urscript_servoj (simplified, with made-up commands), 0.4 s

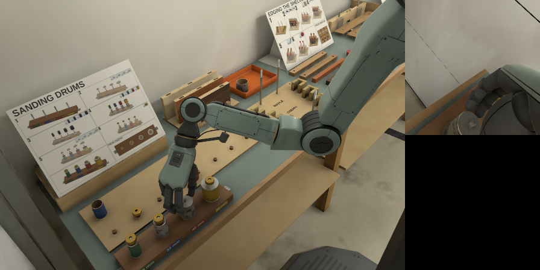R joints -38 14 95 35 -93 -63, 393 406 89, 0 2 -100, -31 95 2, 46, tips 20 23 149, 31 89 150, 8 89 150, -13 49 80. Torso joints 766. Base. Camera -126 736 815, 60 -49 -63, -68 -72 -9
servoj([-0.6652, 0.2425, 1.6515, 0.6163, -1.6147, -1.0997])
rq_move(152)
set_thumb([0.020, 0.023, 0.149])
set_index([0.031, 0.089, 0.150])
set_middle([0.008, 0.089, 0.150])
set_ring([-0.013, 0.049, 0.080])
set_torso([0.766])
set_base([0.000, 0.000, 0.0000])

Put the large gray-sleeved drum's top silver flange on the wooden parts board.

servoj([-0.6650, 0.2416, 1.6526, 0.6166, -1.6144, -1.0997])
rq_move(170)
set_thumb([0.020, 0.028, 0.149])
set_index([0.031, 0.085, 0.150])
set_middle([0.008, 0.084, 0.150])
set_ring([-0.013, 0.049, 0.079])
set_base([0.000, 0.000, -0.0003])
